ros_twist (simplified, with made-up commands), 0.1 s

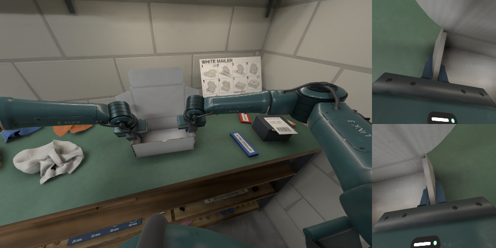R 559 -121 866, 50 -1 -87, -1 -100 1, 9. L 560 109 864, 49 -2 -87, -2 -100 1, 9. Base. Camera 115 -17 1245, 78 -16 -61, -20 -98 0

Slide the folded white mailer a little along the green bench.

right_twist: {linear: {x: 0.005, y: -0.001, z: -0.007}, angular: {x: 0.00, y: 0.00, z: 0.00}}
right_gripper: {position: 0.000}
left_twist: {linear: {x: 0.001, y: -0.001, z: -0.006}, angular: {x: 0.00, y: 0.00, z: 0.00}}
left_gripper: {position: 0.000}
cmd_vel: {linear: {x: 0.000, y: 0.000}, angular: {z: 0.00}}
